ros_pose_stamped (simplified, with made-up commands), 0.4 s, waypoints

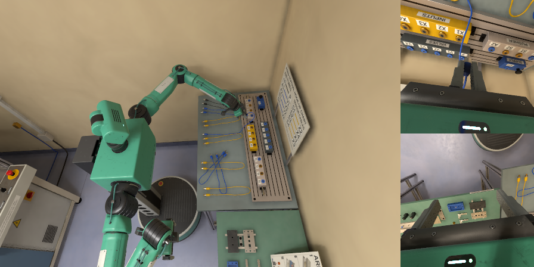R 299 -386 373, 0 0 -100, 0 100 0, 110. L 703 387 170, 55 3 -84, -5 100 1, 13. Base. Camera 527 -484 1298, -10 55 -83, 99 0 -12
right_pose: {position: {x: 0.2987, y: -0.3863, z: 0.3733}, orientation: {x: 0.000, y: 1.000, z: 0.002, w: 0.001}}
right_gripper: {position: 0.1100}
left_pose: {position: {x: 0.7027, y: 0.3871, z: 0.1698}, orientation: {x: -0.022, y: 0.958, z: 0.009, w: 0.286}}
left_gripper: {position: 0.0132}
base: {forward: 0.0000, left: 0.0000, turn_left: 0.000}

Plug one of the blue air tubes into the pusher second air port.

right_pose: {position: {x: 0.2987, y: -0.3863, z: 0.3733}, orientation: {x: 0.000, y: 1.000, z: 0.000, w: -0.001}}
left_pose: {position: {x: 0.7530, y: 0.4570, z: 0.1398}, orientation: {x: -0.025, y: 0.929, z: 0.013, w: 0.368}}
left_gripper: {position: 0.0000}
base: {forward: 0.0003, left: -0.0008, turn_left: 0.001}
